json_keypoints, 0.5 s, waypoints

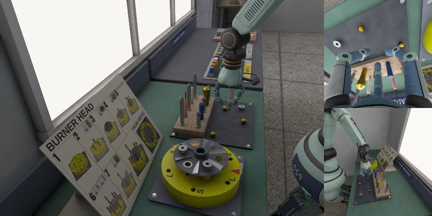R 238 -270 966, 1 0 -100, 96 27 1, 39, tips 0 -28 146, 24 14 146, -24 14 147. Base. Camera 542 529 1448, -5 -86 -51, -99 9 -5
{"arm": {"points": [236.7, -269.6, 1085.6, 209.0, -278.0, 965.4, 266.2, -261.7, 965.8], "thumb": [0.0, -27.7, 146.4], "index": [23.9, 14.0, 146.1], "middle": [-24.2, 13.6, 146.6]}, "base": [0.0, 0.0, 0.000]}

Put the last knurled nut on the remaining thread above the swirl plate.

{"arm": {"points": [134.8, -380.2, 1034.5, 115.9, -403.9, 914.6, 153.9, -357.3, 914.5], "thumb": [0.0, -27.7, 146.5], "index": [24.4, 14.1, 146.3], "middle": [-24.3, 13.5, 146.6]}}
